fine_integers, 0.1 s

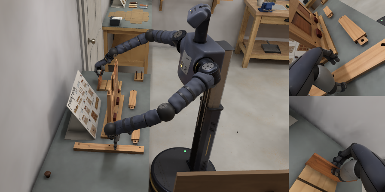R 590 -536 112, 2 -1 -100, 97 -26 2, 1, tips 15 38 125, 23 54 125, 7 54 126, -10 40 61, -21 39 55. L 575 192 59, 0 1 -100, 26 97 1, 59, tips 15 -10 124, 24 -83 125, 7 -84 126, -10 -40 66, -21 -39 60. Base. Camera 759 1440 1268, -22 -80 -56, -97 23 5
58973,-53603,11159,24801,18997,137,58,1489,3819,12451,2350,5386,12514,670,5368,12567,-981,3999,6082,-2090,3937,5484,57515,19213,5875,-4116,-31131,-123,5853,1506,-992,12438,2390,-8321,12528,654,-8369,12563,-966,-4018,6583,-2099,-3914,5957,0,0,0

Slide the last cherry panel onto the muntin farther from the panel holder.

58989,-53612,11335,24813,18997,140,0,1702,5977,11625,2137,4422,12127,532,4176,11971,-985,4014,5863,-2081,3937,5334,57520,19204,5874,-4115,-31130,-125,5899,1513,-1014,12438,2390,-8327,12527,656,-8386,12566,-971,-4010,6583,-2109,-3897,5934,2,-3,-2
